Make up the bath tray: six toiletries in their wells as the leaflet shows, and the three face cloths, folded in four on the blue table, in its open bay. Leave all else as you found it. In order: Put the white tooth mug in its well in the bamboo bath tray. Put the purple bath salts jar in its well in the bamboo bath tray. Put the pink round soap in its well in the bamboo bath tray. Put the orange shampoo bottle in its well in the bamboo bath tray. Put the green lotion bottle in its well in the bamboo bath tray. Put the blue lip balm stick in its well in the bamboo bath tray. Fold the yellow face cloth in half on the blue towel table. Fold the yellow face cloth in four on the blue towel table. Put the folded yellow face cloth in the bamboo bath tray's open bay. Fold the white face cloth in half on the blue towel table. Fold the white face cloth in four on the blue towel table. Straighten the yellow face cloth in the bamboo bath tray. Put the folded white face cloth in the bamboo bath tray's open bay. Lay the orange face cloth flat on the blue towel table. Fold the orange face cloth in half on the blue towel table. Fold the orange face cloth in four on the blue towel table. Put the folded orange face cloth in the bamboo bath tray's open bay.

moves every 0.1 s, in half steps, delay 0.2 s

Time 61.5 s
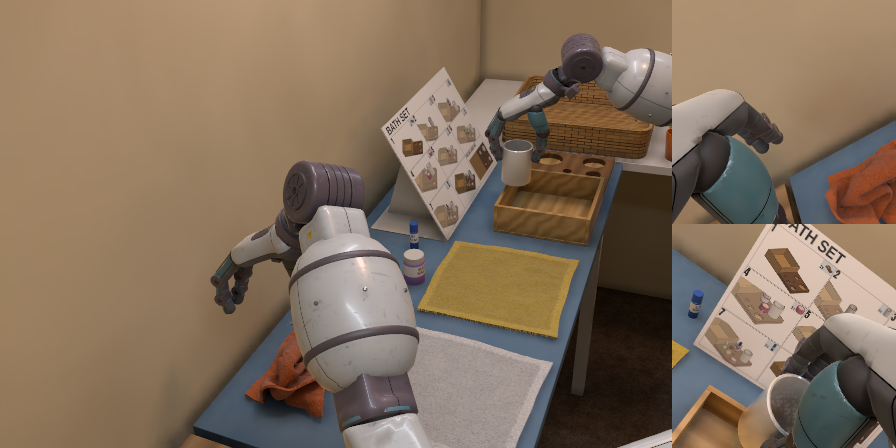C531 R591685631499600499408499538060t522518653i530598655m506599654e717677598 L465668471501600501592500461119t522514652i530370654m506370654e518671365

R551500590
R551500590
R551500590
R550502587
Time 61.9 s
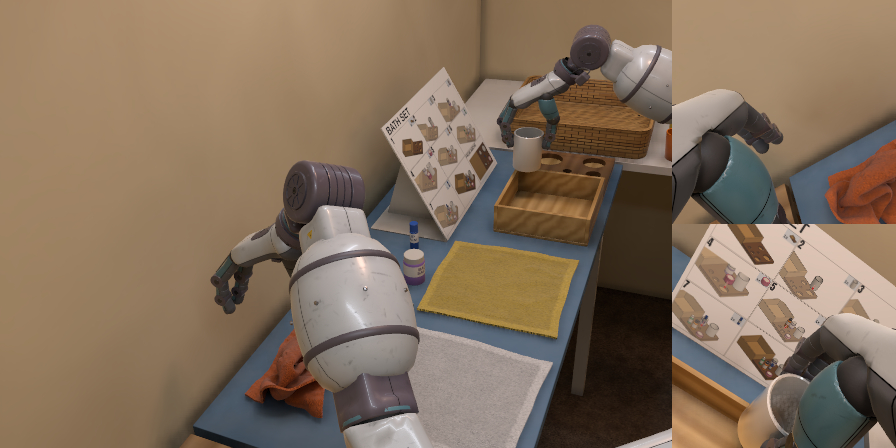C531 R600686646499600499408499538060t522518653i530598655m506599654e718680597 L465668471501600501592500461119t522514652i530370654m506370654e518671365

R550500587
R550500587
R549502589
R548508586
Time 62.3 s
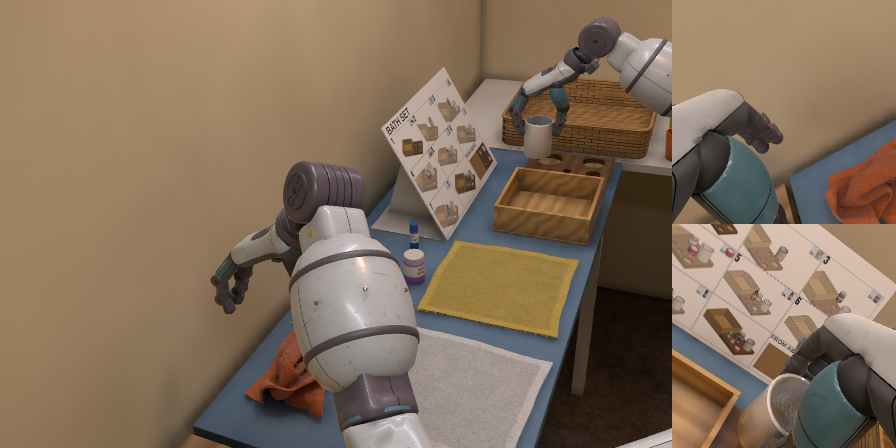C531 R611686666499600499408500538060t522518653i530598655m506599654e718680598 L465668471501600501592500461119t522514652i530370654m506370654e518671365

R546514585
R542530576
R534544562
R522556535
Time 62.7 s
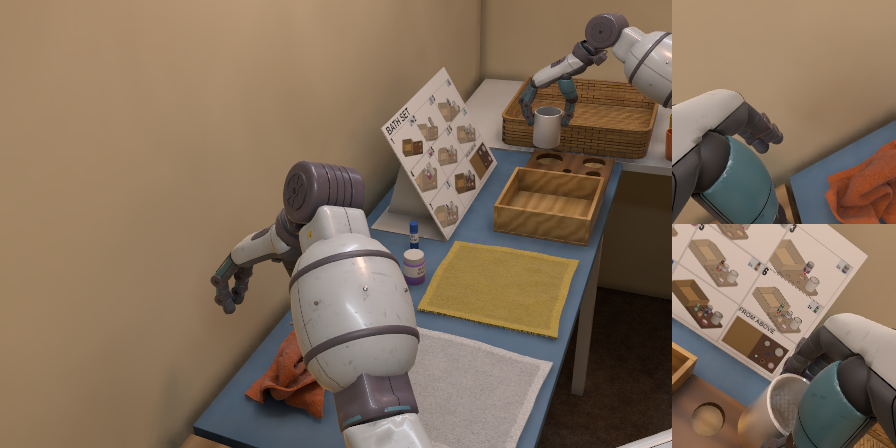C531 R621689683499600499407500538060t522518653i530598655m506599654e716676599 L465668471501600501592500461119t522514652i530370654m506370654e518671365

R508550514
R500532500
hold
hold
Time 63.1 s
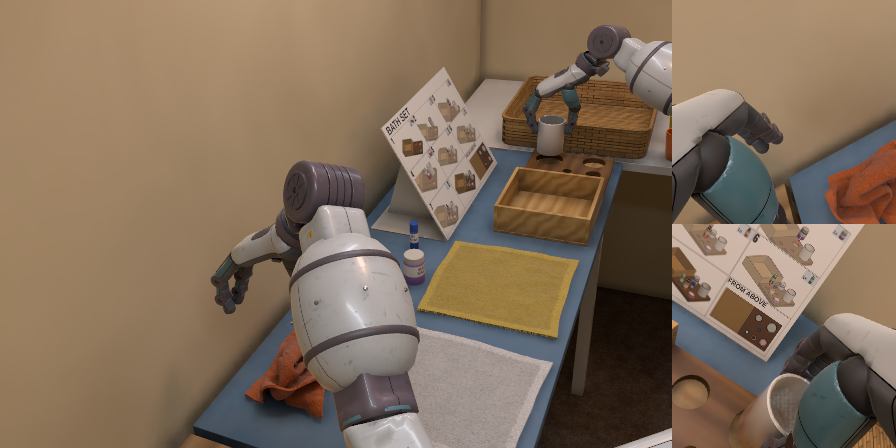C531 R623699688500600500408500538060t522518653i530598655m506599654e716679598 L465668471501600501592500461119t522514652i530370654m506370654e518671365

hold
Ri499495500m501496500
R500500500
R500502500
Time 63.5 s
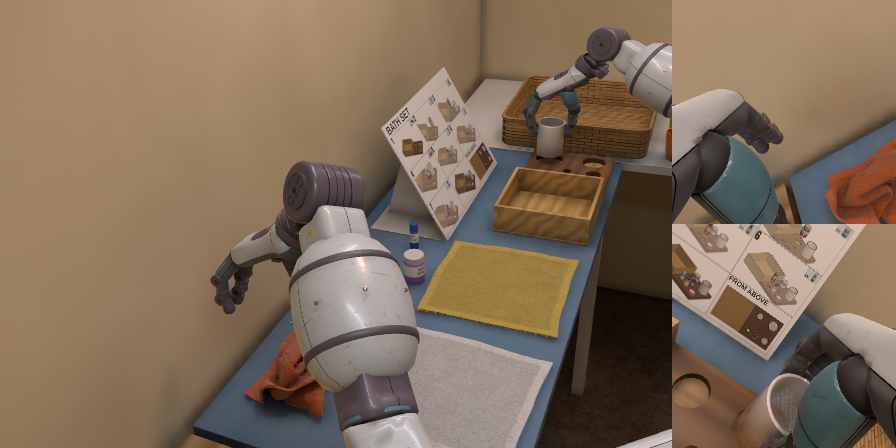C531 R623699688500600500408500538060t522518653i530598655m506599654e716679598 L465668471501600501592500461119t522514652i530370654m506370654e518671365

R501506498e505500498
R501510498500502500500
R501510498t499506500i500496499m500497499
R500510500
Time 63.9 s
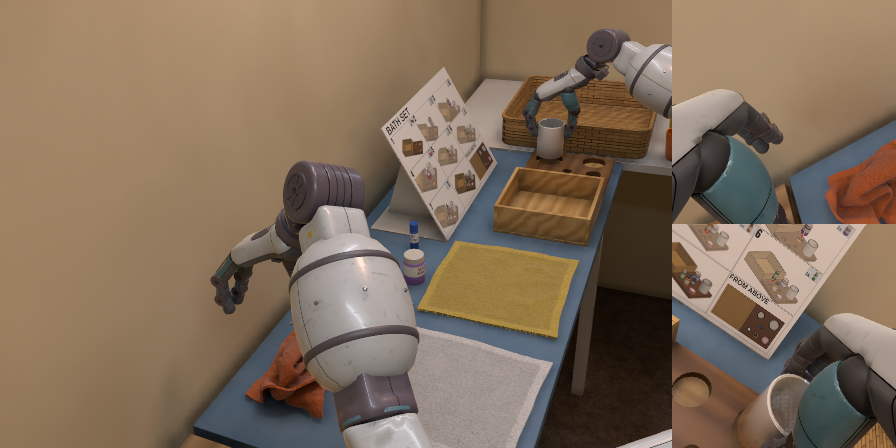C531 R623701688500600500408500539060t521518653i530598655m506599655e717679598 L465668471501600501592500461119t522514652i530370654m506370654e518672365

R501510498i500497500m500498499
R501512498t500507500
R500510500
R500510500t501507499i499496499m500497499
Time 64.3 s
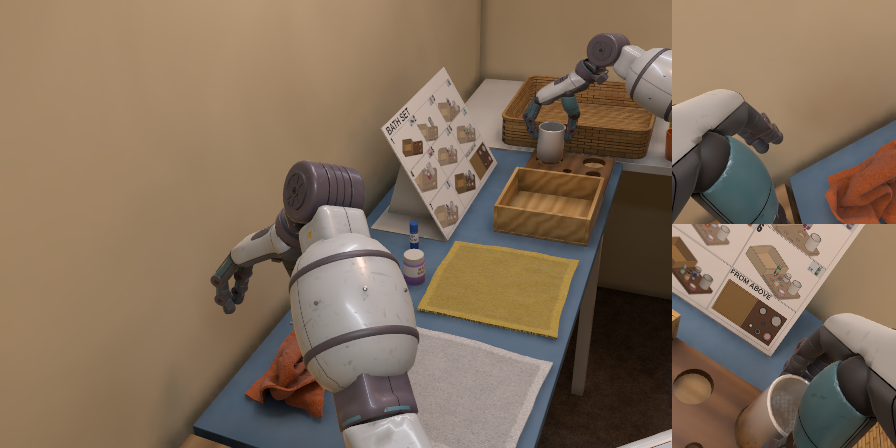C531 R624703687500600500408500539061t521518653i530598655m506599655e717681597 L465668471501600501592500461119t522514652i530370654m506370654e518672365

R500510500
R500512500
R500510500m500497500
R500510500t500508500i500495500
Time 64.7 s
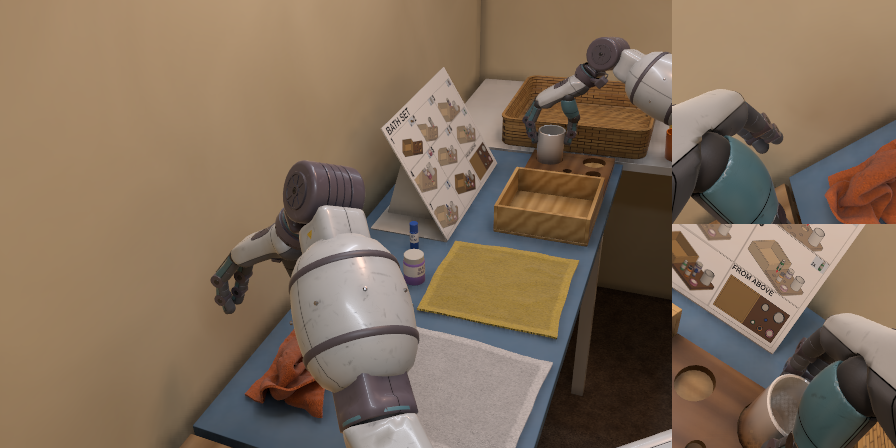C531 R623705688500600500408500539060t521518653i529598654m506599654e717682597 L465668471501600501592500461119t522514652i530370654m506370654e518672365

R501508498
R500506500
R500498500
hold
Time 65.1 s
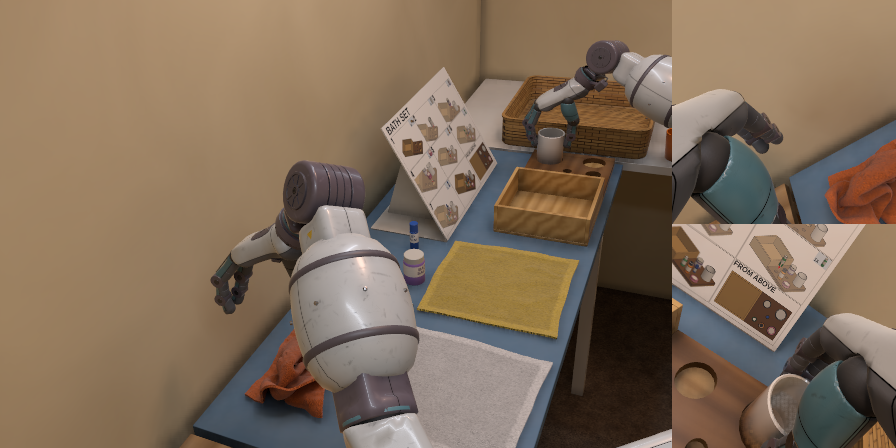C531 R623707687500600500408500539060t521518654i529598655m506599655e717683597 L465668471501600501592500461119t522514652i530370654m506370654e518672365

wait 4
R500500500t501506499i500496499
Rt500503500i500498500m500499500
Rt500499500i500501500m500501500
hold
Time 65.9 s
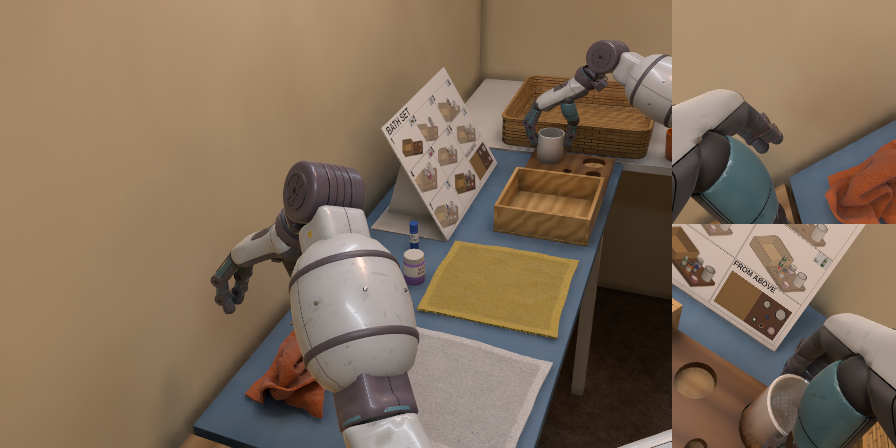C531 R623707688500600500408500539060t521518653i529598654m506599655e717683597 L465668471501600501592500461119t522514652i530370654m506370654e518672365

Rt500499500i500501500m500501500
Rt500499500i500501500m500501500
Rt500497500i500502500m500503500
Rt500494500i500506500m500506500
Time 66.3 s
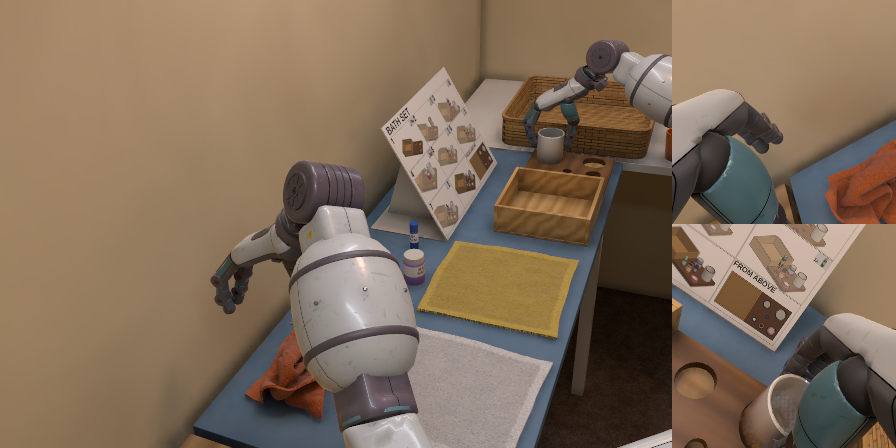C531 R623707688500600500408500539064t521516654i530600655m506601655e717683597 L465668471501600501592500461119t522514652i530370654m506370654e518672365

Rt500491500i500509500m500508500
Rt500492500i500508500m500507500
hold
hold
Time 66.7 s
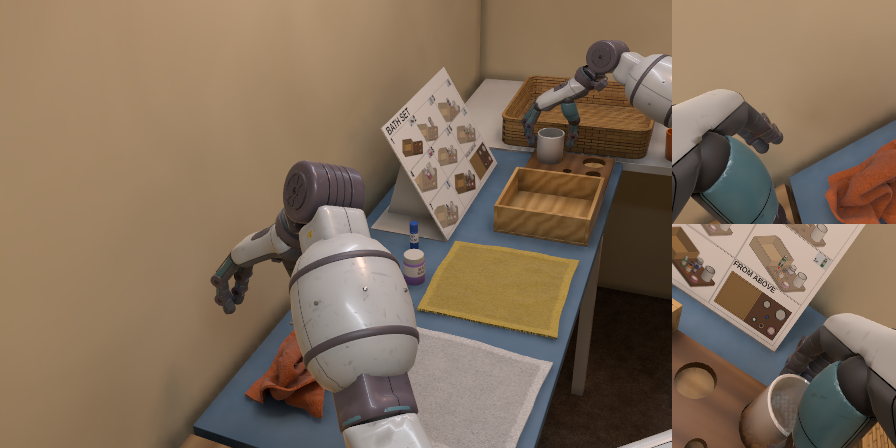C531 R624707688500600500408500539080t521508654i530609655m506609655e717683597 L465668471501600501592500461119t522514652i530370654m506370654e518672365

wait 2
R501480498
R499454497
R497422494
R493406484
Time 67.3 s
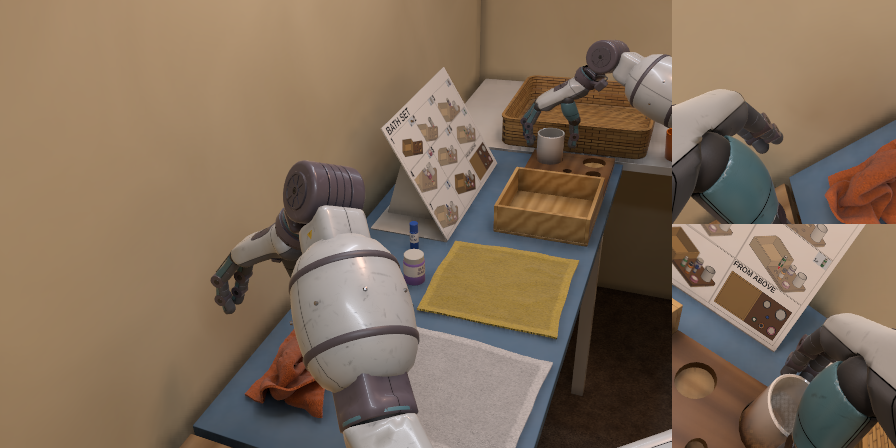C531 R624704687500600500408500539084t521506654i530610655m506610655e717681597 L465668471501600501592500461119t522514652i530370654m506370654e518672365

R480414457
R466442429
R456472409
R453490403
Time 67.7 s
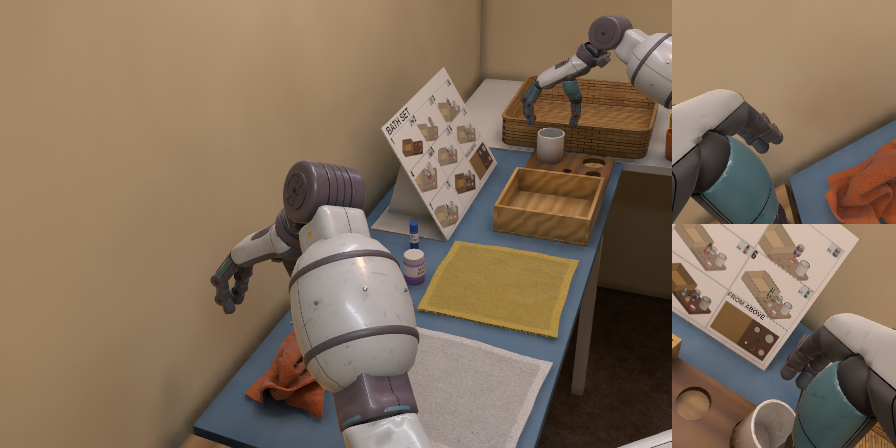C531 R622689684500600500408500539084t521506654i530610655m506610655e717676599 L465668471501600501592500461119t522514652i530370654m506370654e518671365

R452500400
R453502399
R453500399
R452500400e506502497
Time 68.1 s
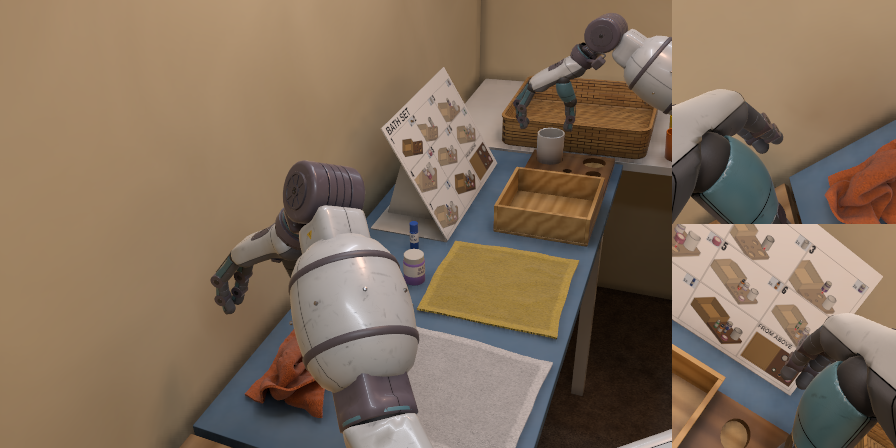C531 R613685665500600501408500539084t521506654i530610655m506610655e718682597 L465668471501600501592500461119t522514652i530370654m506370654e518672365

R451500399e505498498
R452502398
R451500399
R452500400
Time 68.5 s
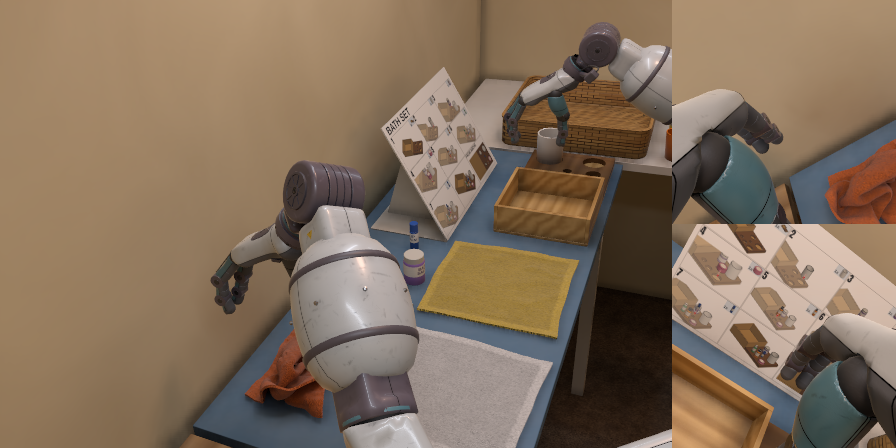C531 R603685644500600501408500539084t521506654i530610655m506610655e719684596 L465668471501600501592500461119t522514652i530370654m506370654e518672365

R452500400
R452500400
R452500400
R451500399
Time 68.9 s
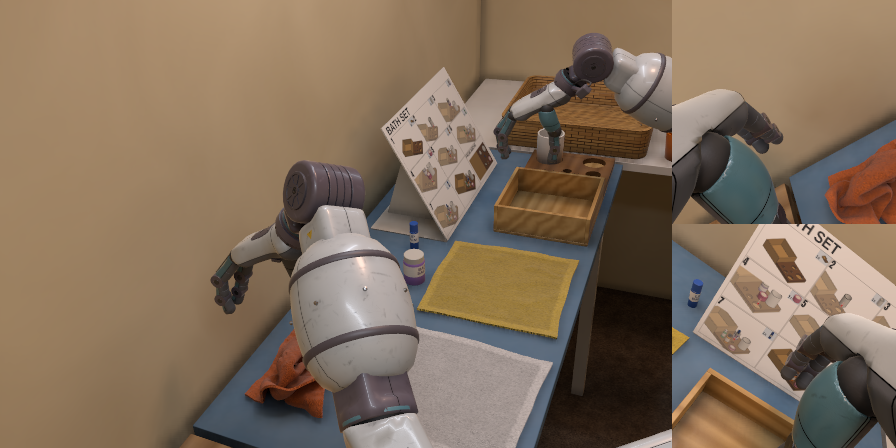C531 R592685622500600501408500539084t521506654i530610655m506610655e718680598 L465668471501600501592500461119t522514652i530370654m506370654e518671365

R451500399
R451500402
R449500410
R449502419
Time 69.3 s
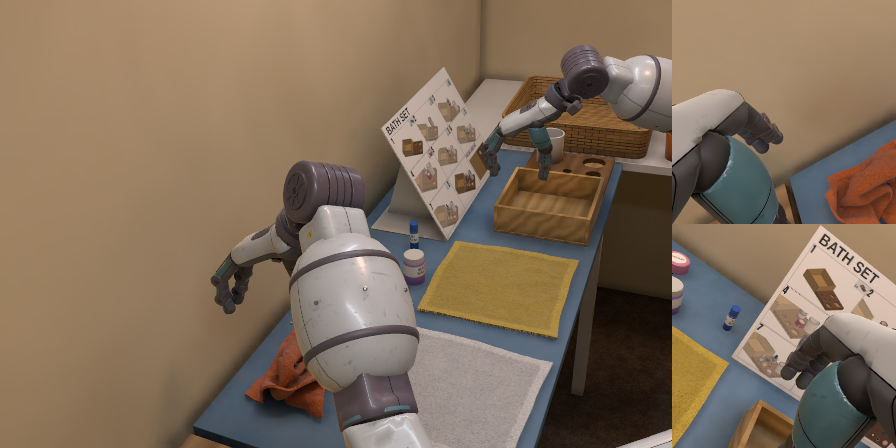C531 R583685601500600501408500539084t521506654i530610655m506610655e715664602 L465668471501600500592500461119t522514652i530370654m506370654e518671365

R447502431e462324506
R442504443e444334498
R438506452e426356493
R426508457e407372490
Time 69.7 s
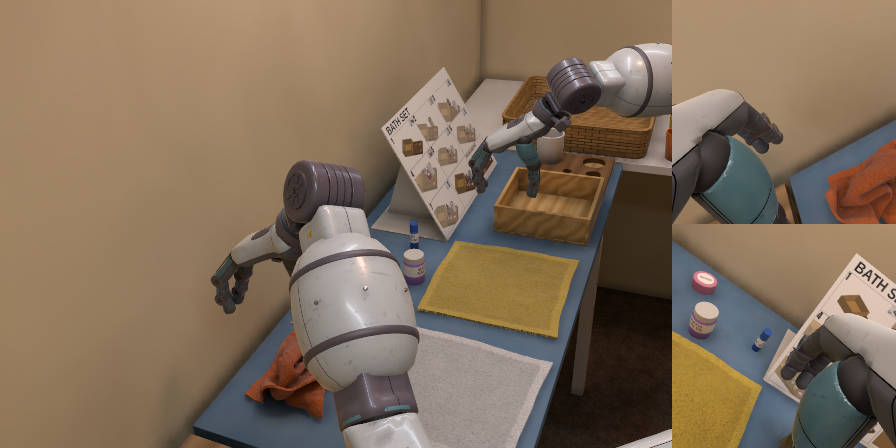C531 R573686586500600501408500539084t521506654i530610655m506610655e707630604 L465668471501600500592500461119t522514652i530370654m506370654e518671365

R410510459e387382485
R399512460e371396481
R393514461e366418478
R392514463e368436475
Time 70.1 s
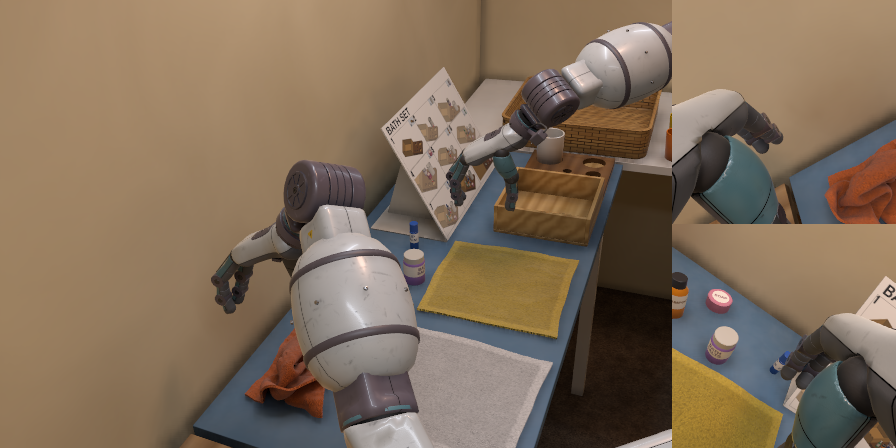C531 R560687578500600501408500539084t521506654i530610655m506610655e692610602 L465668471501600500592500461119t522514652i530370654m506370654e518671365

R392514463499500502500e369456473
R396522465
R400536465
R427546475
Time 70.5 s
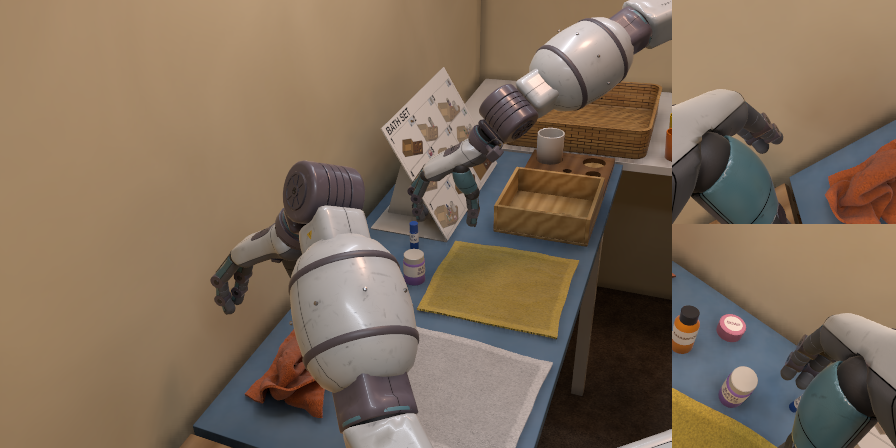C531 R536691569501600500408501539084t521506654i530610655m506610655e659594595 L465668471501600500592500461119t522514652i530370654m506370654e518672365

R461552488
R488540500
R500520504
R501502503
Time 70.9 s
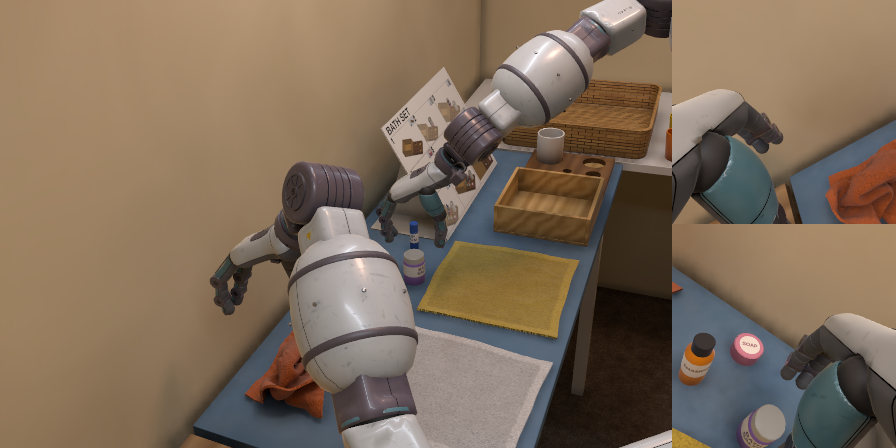C531 R524700565501600500408501539084t521506654i530610655m506610655e645596593 L464668471501600501592500461119t522514652i530370654m506370654e518672365

hold
hold
hold
Rt501499500
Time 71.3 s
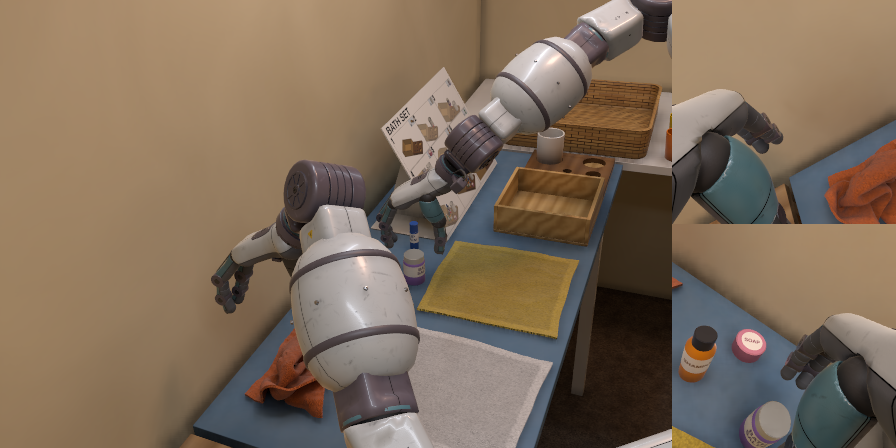C531 R524701565500600500408500539084t521506654i530610655m506610655e645596593 L465668471501600501592500461119t522514652i530370654m506370654e518672365

R500506500t501502500i500496500m500496500
R500512500t500506500i500493500m500493500
R500520500t500509500i500490500m500490500
R499522502498498499500t500510500i500490500m500489500
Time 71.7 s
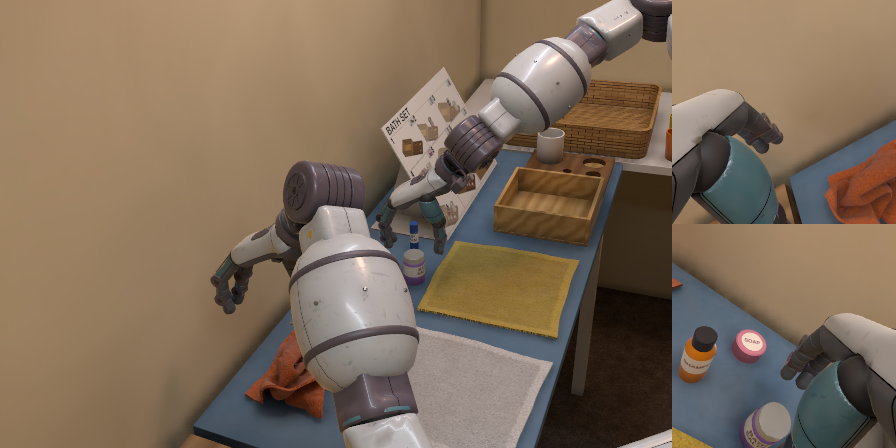C531 R524702565500600500408500539081t521507654i530608655m506608655e645597593 L465668471501600501592500461119t522514652i530370654m506370654e518672365

R499526502t500509500i500495500m500495500
R499526502t500502500i500496500m500496500
R500528500t500502500
R500526500t500500499
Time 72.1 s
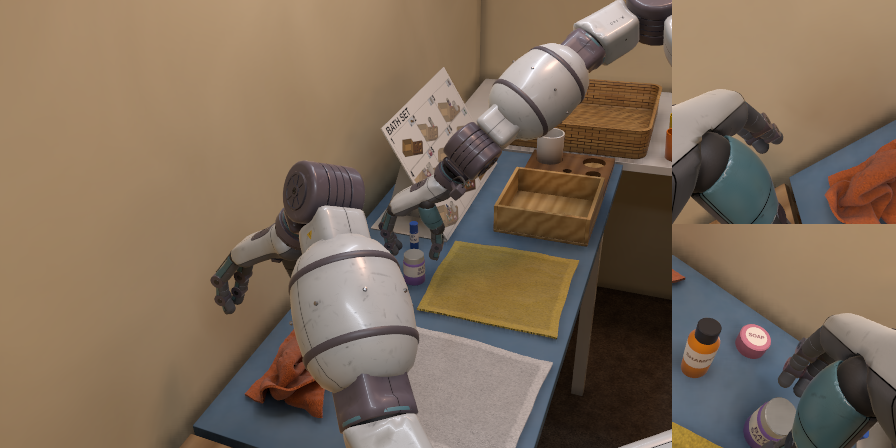C531 R524707565500600499408500538060t522518654i529598655m506598655e643599594 L465668471501600501592500461119t522514652i530370654m506370654e518672365

R499522502t500505499i500496499m500498499
R499516502t500502500i501500500m500500499
Ri500501500
R500502500m500501500
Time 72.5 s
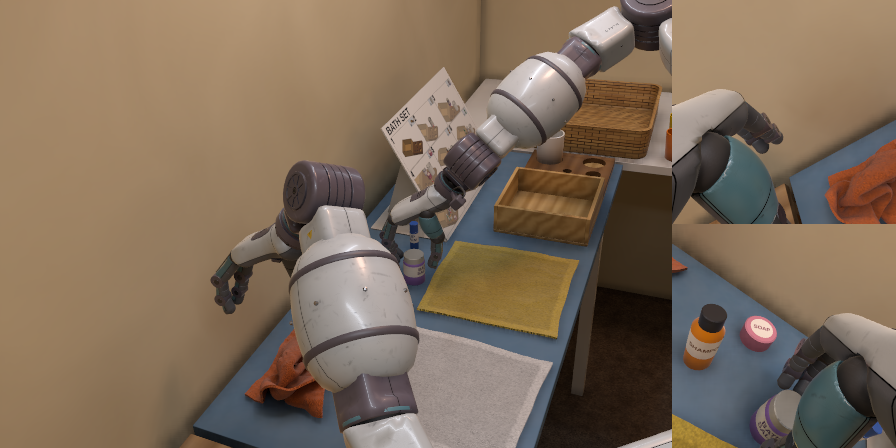C531 R524711566500600499408501538054t522520653i529594654m506595654e642601595 L465668471501600501592500461119t522514652i530370654m506370654e518672365

hold
hold
Rt500504500i500497500m500497500
Rt500507500i500493500m500494500
Rt500505500i500490500m500491500
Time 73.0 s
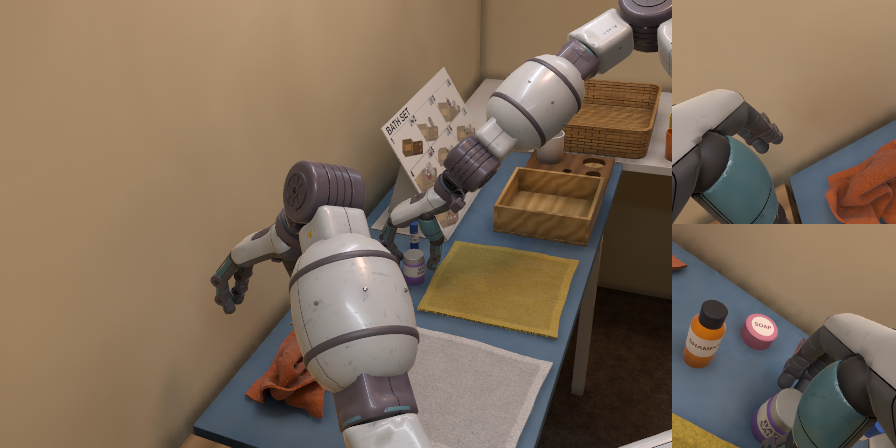C531 R524712566500600499408500538054t522521653i530595654m506596654e642601595 L465668471501600501592500461119t522514652i530370654m506370654e518672365

Rt500505499i500495500m500496500
Rt500504500i500496500m500496500
Rt500499500m500497500
Rt500501500m499500500
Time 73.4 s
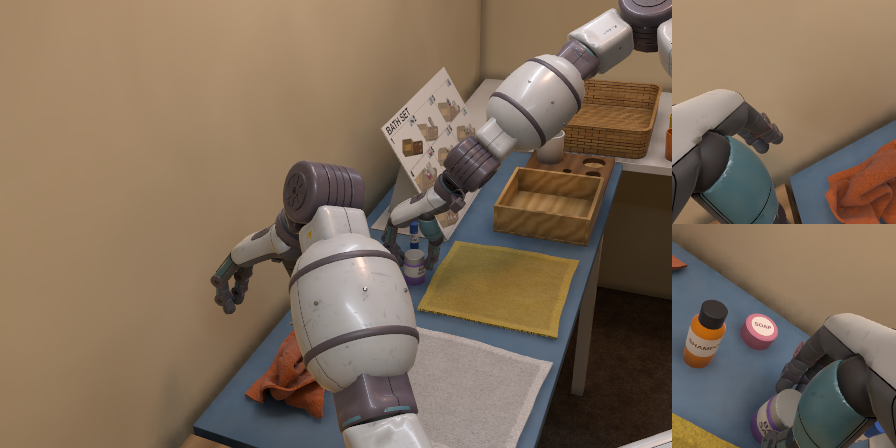C531 R524712566500600499408500538040t522527653i529587655m506588654e642601595 L465668471501600501592500461119t522514652i530370654m506370654e518672365

Rt500506499i500496499m500500499
Ri500497499
Rt500507499i500495499m500498500
hold
Rt501506499
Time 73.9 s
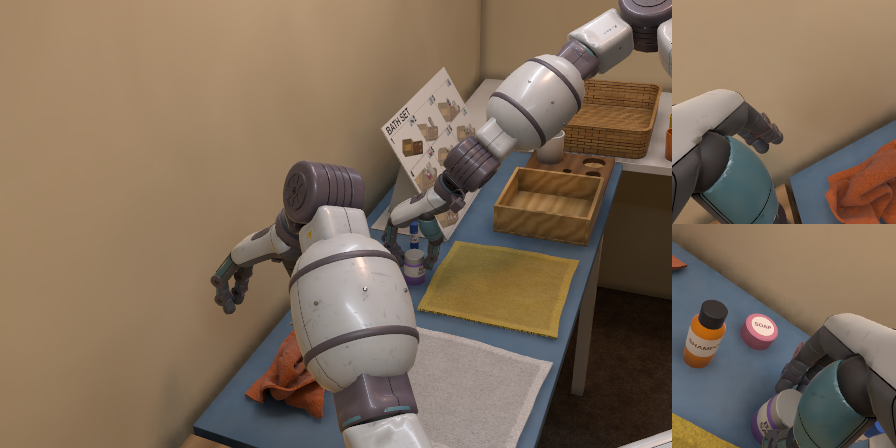C531 R524712566500600499408500538039t521528653i530586654m506587654e642601595 L465668471501600501592500461119t522514652i530370654m506370654e518672365

hold
hold
R500482500
R501458498
R501428498
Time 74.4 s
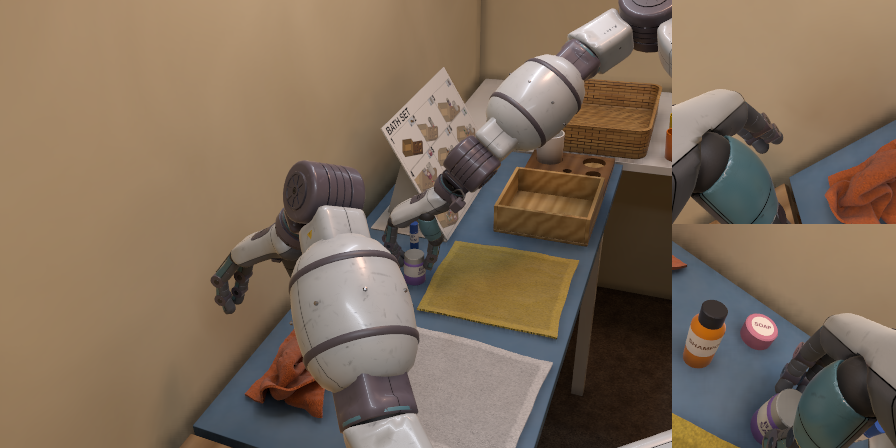C531 R524712566500600499408500538038t522528653i530586654m505587654e642601595 L465668471501600501592500461119t522514652i530370654m506370654e518672365

R507412499
R523408508
R545420518501500498500
R567448528
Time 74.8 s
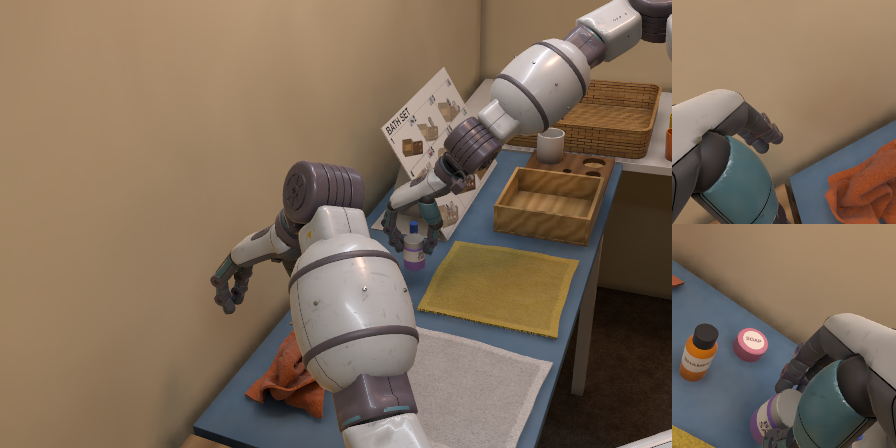C531 R525697566500600499408500538038t522528653i530586654m505587654e649594593 L465668471501600501592500461119t522514652i530370654m506370654e518672365

R581470536
R591490539500500500500
R592496540
R592500540
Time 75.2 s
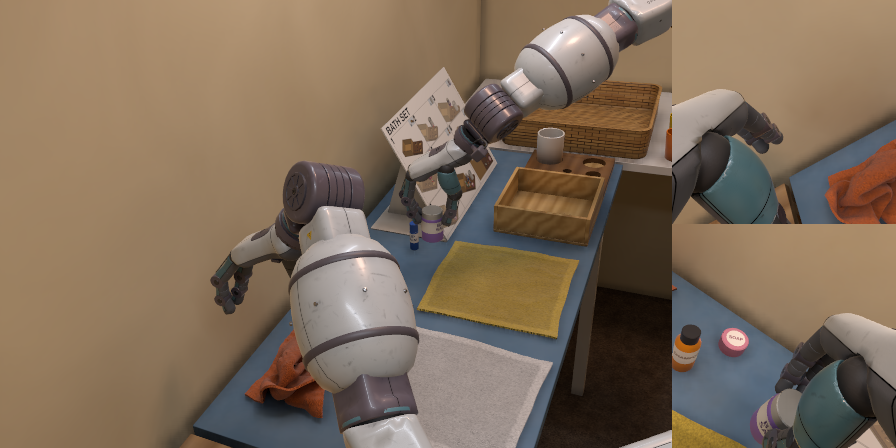C531 R538688571500600500408500539038t522528653i530586654m505587654e669596597 L465668471501600501592500461119t522514652i530370654m506370654e518672365

R590498541
R589500545e615592520
R586500550e609614517
R575500555
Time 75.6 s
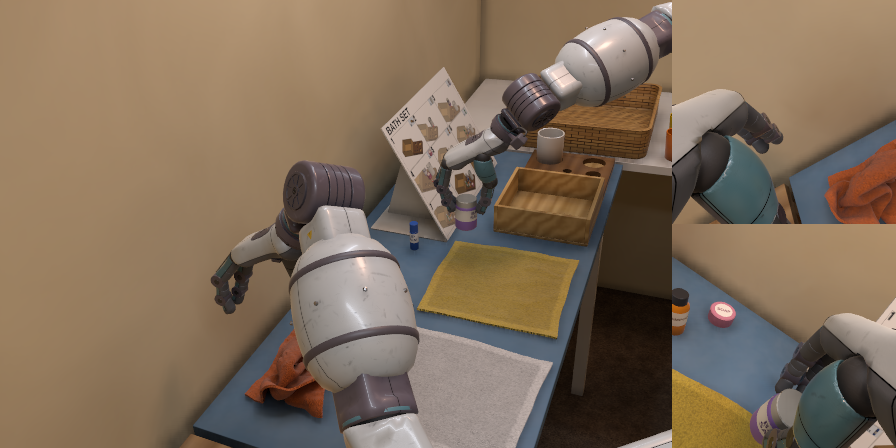C531 R557688579499600500408500538038t522528653i530586654m505587654e693611602 L465668471501600501592500461119t522514652i530370654m506370654e518672365

R565500556
R555500562
R549502568
R545502575e528656490
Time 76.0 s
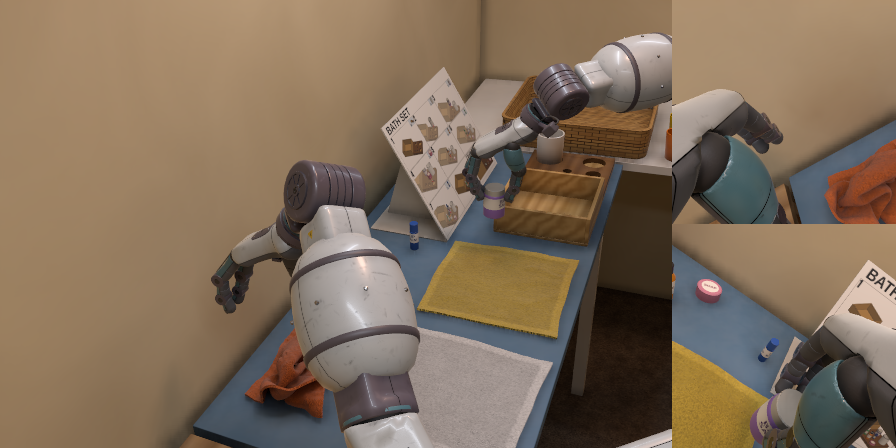C531 R572688590499600499408500538038t522528653i530586654m505587654e711640604 L465668471501600501592500461119t522514652i530370654m506370654e518672365

R546502585e520632484
R548502591
R547502592
R545500591
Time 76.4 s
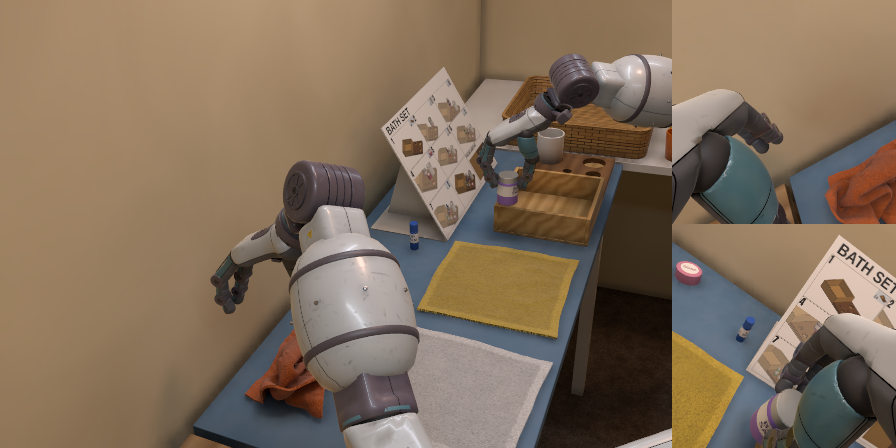C531 R579688602499600499407500538038t522528653i530586654m505587654e715664602 L465668471501600501592500461119t522514652i530370654m506370654e518671365

R547500592
R547502592503502499500
R547500592
R548500591
